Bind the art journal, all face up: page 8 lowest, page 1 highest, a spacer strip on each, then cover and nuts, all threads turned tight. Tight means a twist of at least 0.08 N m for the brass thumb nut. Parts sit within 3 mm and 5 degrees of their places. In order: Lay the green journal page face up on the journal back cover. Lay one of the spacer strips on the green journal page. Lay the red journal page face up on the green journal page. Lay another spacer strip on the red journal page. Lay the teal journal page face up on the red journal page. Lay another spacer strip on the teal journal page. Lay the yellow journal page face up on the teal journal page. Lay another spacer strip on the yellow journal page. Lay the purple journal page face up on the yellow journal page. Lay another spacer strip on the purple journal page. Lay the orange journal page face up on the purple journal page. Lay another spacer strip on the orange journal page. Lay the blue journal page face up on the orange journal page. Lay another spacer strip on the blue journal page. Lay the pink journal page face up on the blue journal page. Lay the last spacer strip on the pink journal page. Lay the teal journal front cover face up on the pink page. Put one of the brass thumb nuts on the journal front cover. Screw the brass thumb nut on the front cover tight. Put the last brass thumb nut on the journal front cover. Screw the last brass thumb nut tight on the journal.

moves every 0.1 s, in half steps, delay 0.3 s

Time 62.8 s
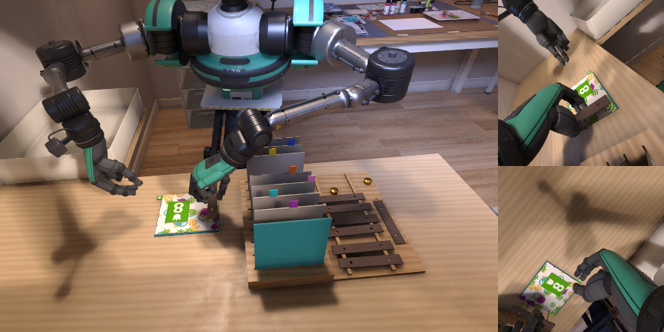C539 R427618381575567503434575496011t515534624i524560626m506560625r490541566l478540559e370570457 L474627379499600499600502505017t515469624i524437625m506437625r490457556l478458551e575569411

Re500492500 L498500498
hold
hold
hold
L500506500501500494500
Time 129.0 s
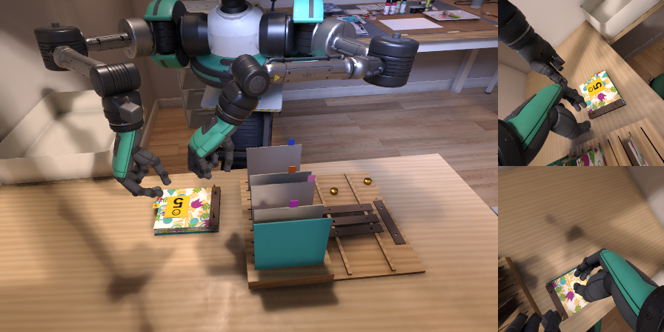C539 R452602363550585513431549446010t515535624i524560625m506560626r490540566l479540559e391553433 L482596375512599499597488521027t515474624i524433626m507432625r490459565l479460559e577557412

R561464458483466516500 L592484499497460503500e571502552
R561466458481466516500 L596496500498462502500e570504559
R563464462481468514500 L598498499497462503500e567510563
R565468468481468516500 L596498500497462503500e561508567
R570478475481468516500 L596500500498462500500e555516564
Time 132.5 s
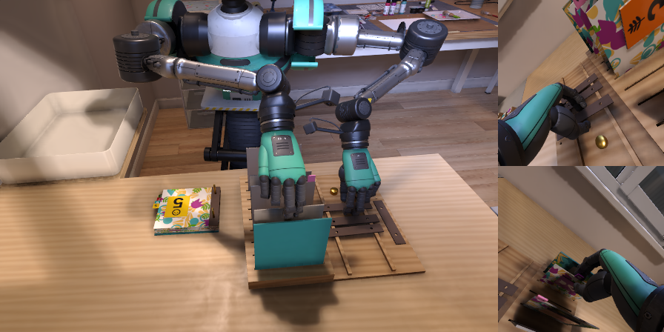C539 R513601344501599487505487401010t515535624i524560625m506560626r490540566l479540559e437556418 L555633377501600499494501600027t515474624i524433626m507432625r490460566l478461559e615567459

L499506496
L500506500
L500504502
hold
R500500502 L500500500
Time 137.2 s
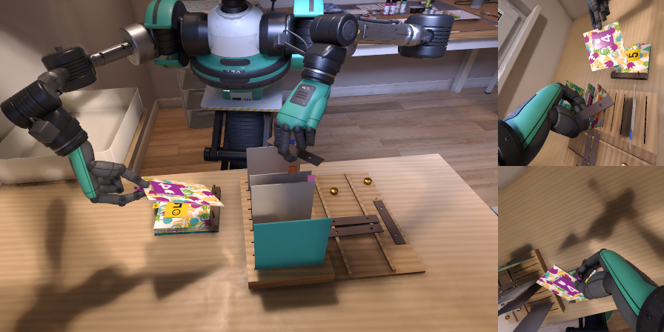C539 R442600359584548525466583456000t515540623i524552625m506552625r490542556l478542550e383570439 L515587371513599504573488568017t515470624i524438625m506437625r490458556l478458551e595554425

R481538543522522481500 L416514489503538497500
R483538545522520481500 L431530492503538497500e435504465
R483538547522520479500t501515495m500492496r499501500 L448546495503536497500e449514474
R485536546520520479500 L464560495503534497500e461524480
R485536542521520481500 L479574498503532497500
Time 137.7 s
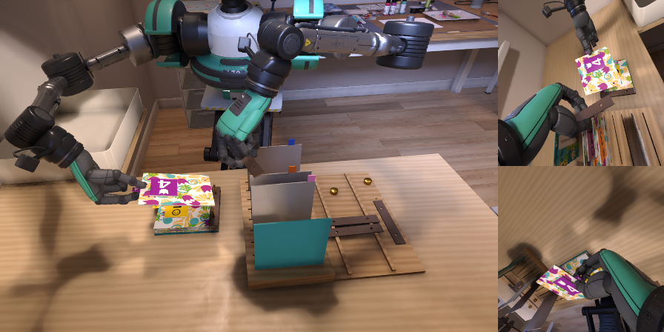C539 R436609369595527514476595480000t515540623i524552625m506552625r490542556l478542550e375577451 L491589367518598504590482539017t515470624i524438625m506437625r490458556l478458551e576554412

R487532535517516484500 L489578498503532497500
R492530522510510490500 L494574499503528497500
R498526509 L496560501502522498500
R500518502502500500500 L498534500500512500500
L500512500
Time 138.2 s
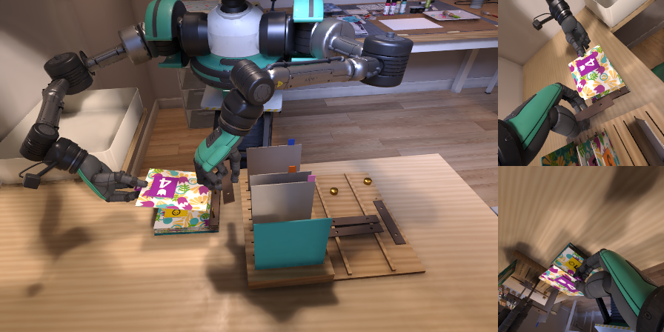C539 R433617378600509501491600499000t515540624i524552625m507552625r489543556l478542550e369581462 L484606366522598501597478510017t515470624i524438625m506437625r490458556l478458551e568562408

Lt502486496m499506498r500499499
hold
R500500500
hold
R502502500t501516493i498494498
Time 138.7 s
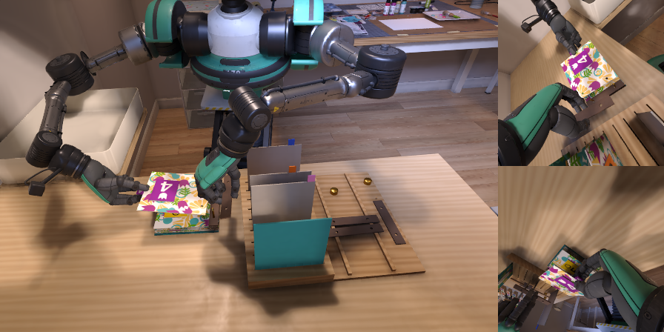C539 R433620379600509500491600501000t515540624i524552625m507552625r489543556l478542550e370581462 L484612366522598500597478502017t515470624i524438625m506437625r490458556l478458551e567564407

R510508500499498496500
R520516500500494492500
R524518499502492489500
R520516500502494491500
R512510499
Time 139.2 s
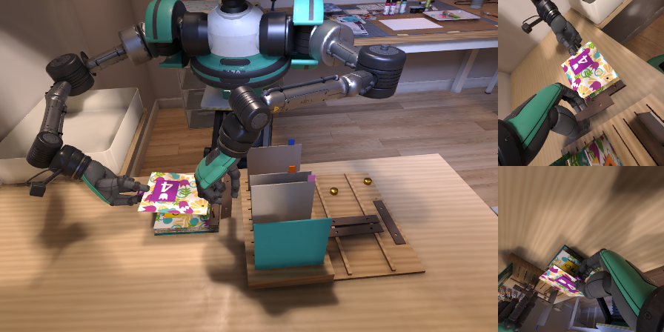C539 R434622379600507501493600500000t515540624i524552625m507552625r489543556l478542550e371583461 L484612366522598500597478503017t515470624i524438625m506437625r490457556l478458551e567564407

R504506501
hold
hold
hold
R500500500498500500500
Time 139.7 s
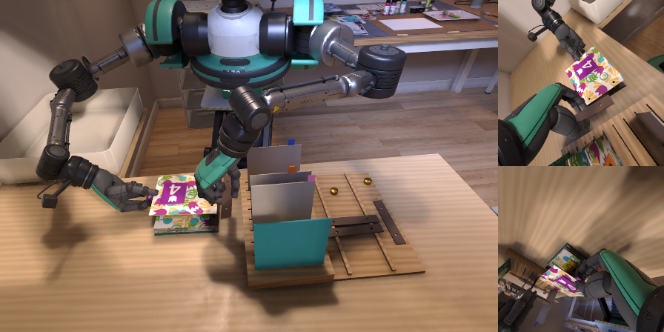C539 R437625379600502505498600501000t515540624i524552625m507552625r489543556l478542550e372585459 L484612366522598500597478503017t515470624i524438625m506437625r490457556l478458551e567564407

R502502502496502501500
R502506502
R500508500
R498510500
R500510500
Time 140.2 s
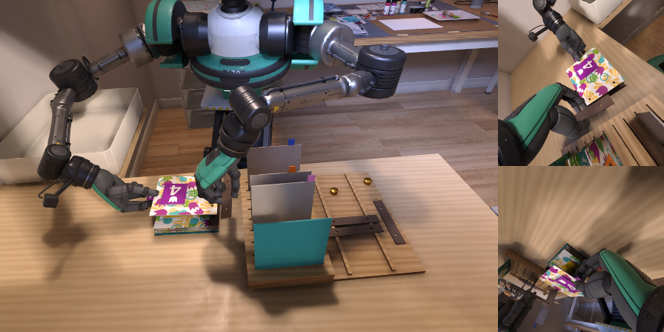C539 R438625379600503504497600500000t515540624i524552625m507552625r489543556l478542550e372585459 L484612366522598500597478503017t515470624i524438625m506437625r490457556l478458551e567564407

hold
R502502500500500502500
hold
R500500500500500502500
R500500500500500502500
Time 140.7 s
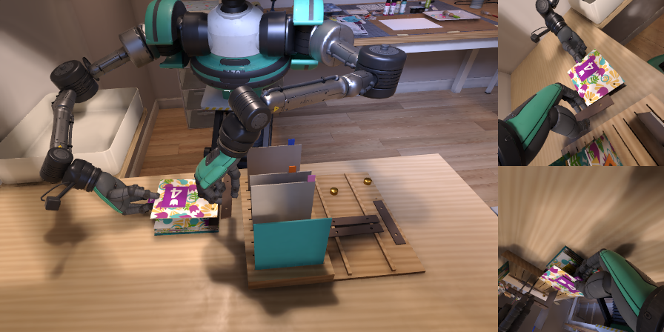C539 R437628379600503504497600500000t515540624i524552625m507552625r489543556l478542550e372586459 L484612366522598500597478503017t515470624i524438625m506437625r490457556l478458551e567564407

R498500502
R500500502498500502500
R500500502
R502498502499500506500
R500498502500500508500
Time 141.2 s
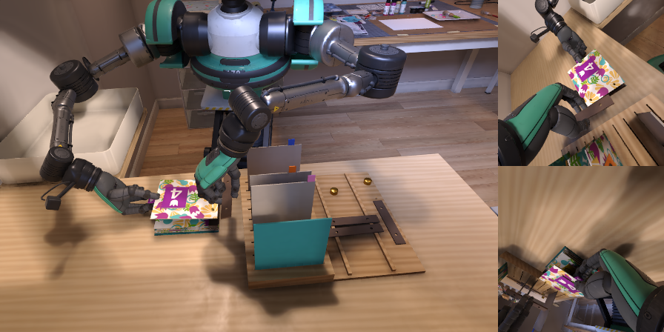C539 R437628379600506504494600499000t515540624i524552625m507552625r489543556l478542550e372585459 L484612366522598500597478503017t515470624i524438625m506437625r490457556l478458551e567564407

R502496500501500512500
R502494500499500516500
R502494498499500523500
R500498500500500527500
R500500500500500529500
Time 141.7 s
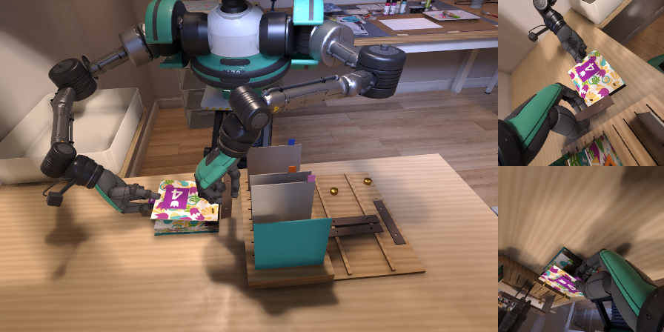C539 R438628379599514504486599500000t515540624i524552625m507552625r489543556l478542550e372584459 L484612366522598500597478503017t515470624i524438625m506437625r490457556l478458551e567564407

R500500500500500527500
R500500500499500516500
hold
R500500500498500502500
R500498500
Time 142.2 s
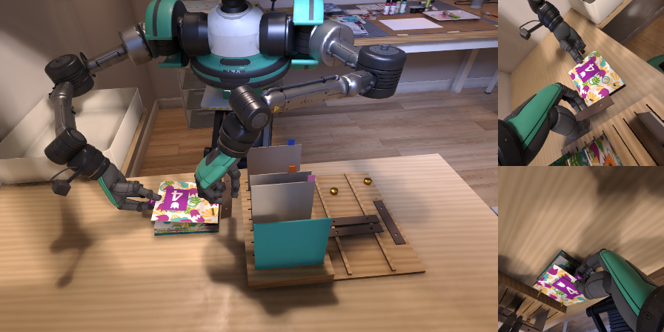C539 R438628379594535504465594499000t515540624i524553625m507552625r489543556l478542550e372580457 L484612366522598500597478503017t515470624i524438625m506437625r490457556l478458551e567564407

hold
R500498502500500502500t501512496i499496498m499494497
R500498502501500512500t500504499i500499500m499498499
R502500502499500523500t500499500i500501500m500501500
R504498501498500529500t500499500i500501500m500501500
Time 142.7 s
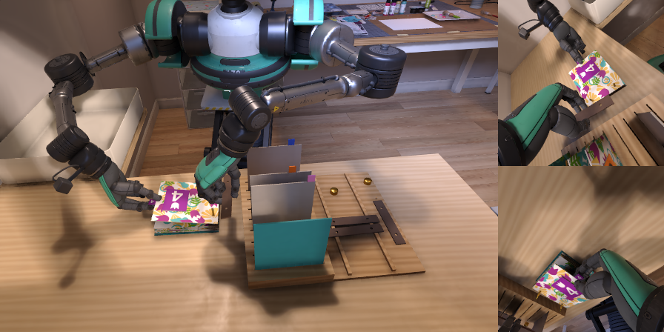C539 R438628379593536504464593499000t515540624i524553625m508552625r489543556l478542550e372580457 L484612366522598500597478503017t515470624i524438625m506437625r490457556l478458551e567564407

R504500501498500529500t500498500i500502500m500501500 L500500502
R504498501499500525500t500498500i500502500m500502500e506482482 L492502510501500504500t501486496m500506498
R502500500500500518500t500496500i500504500m500504500 L482504522500500510500
R496498501501500512500m500503499 L471506537498498519500
R488498501t500499500 L463510545499496525500e527516511
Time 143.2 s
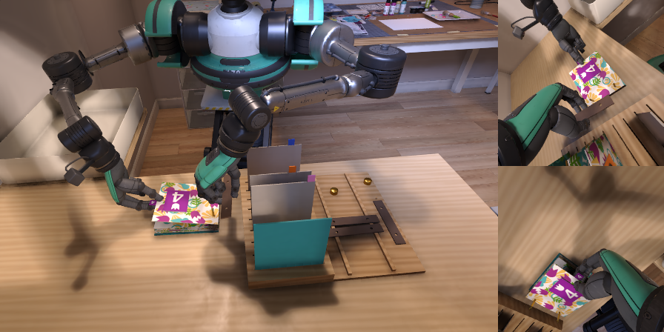C539 R438629379583556503444583498003t515537624i524556625m507555626r489543556l478542550e373577453 L482612367520598500598480503017t515470624i524438625m506437625r490457556l478458551e567565407

R473494500t500501500 L460514550500496527500e525518511
R464490502498502500500 L465514544499498525500e521518510
R461472508499502506500 L478518529499498516500
R464452514498502511500 L490518512
R473446516499504515500t500499500i500501500m500502500r500499502l500499501 L498514502500500502500
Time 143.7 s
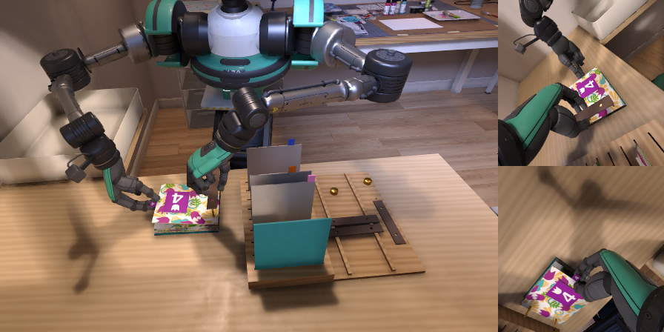C539 R433628379580559503441580498008t515536624i524559626m507558625r489543556l478542550e372575454 L474615377502600499600498505017t515470624i524438625m506437625r490457556l478458551e573569410

R483454516499504513500r500498506l501498505 L500508500
R494472511500502508500t500498500m499502500r500499504l500499504
R497488505r501497504l500500504
Rr501498504l501499504
Rl501499504
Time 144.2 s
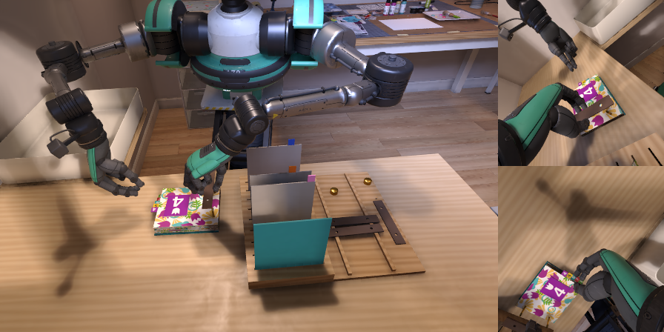C539 R427618382574567500433574499010t515535624i524560625m507560625r490542561l478540555e370570458 L472618378499600499600501505017t515470624i524438625m506437625r490457556l478458551e574571410

Rr500500502l501499503 L502500500
Rr500500502 L508510500498500500500
Rr499501501l500500501 L512520499496498501500
Rr500501501 L510524500
Rr500501501 L504520501
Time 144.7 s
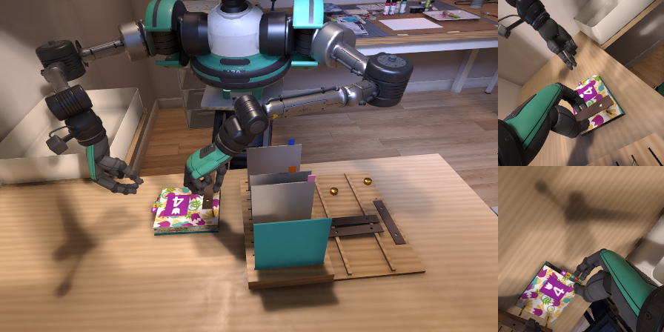C539 R427618382574567500433574499011t515534624i524560625m506560625r491539565l479539559e370570458 L473619378499600498600501505017t515470624i524438625m506437625r490457556l478458551e574571410

L500516500
L500512500
L500510500
L500510502
L498510502
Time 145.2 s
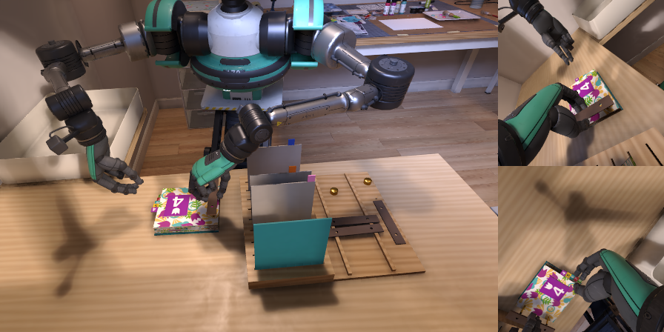C539 R427618382574567500433574499011t515534624i524560625m506560625r490540566l479539560e370570458 L474624378499600497600501506017t515470624i524438625m506437625r490457556l478458551e575573411

L498510500
L500506498
hold
L502502500
L502502502
